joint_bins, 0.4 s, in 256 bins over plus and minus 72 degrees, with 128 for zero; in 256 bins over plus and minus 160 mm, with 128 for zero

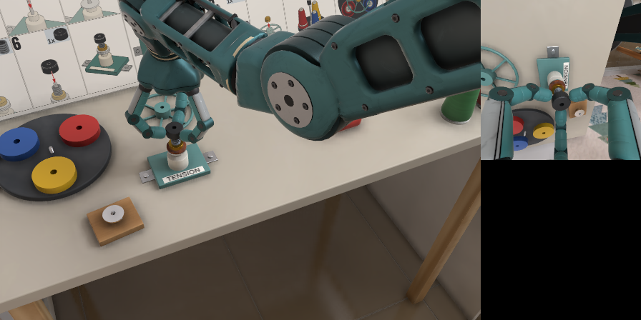R joints -20 36 52 -22 -71 -126, 553 160 79, -19 10 -98, -85 49 22, 29, tips 0 -24 135, 20 11 136, -19 11 136. Torso joints 836. Camera -4 287 648, 61 -27 -74, -38 -92 1

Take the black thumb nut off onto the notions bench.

128 136 112 123 97 210 59 128 127 129 128 128 128 126 129 129 128
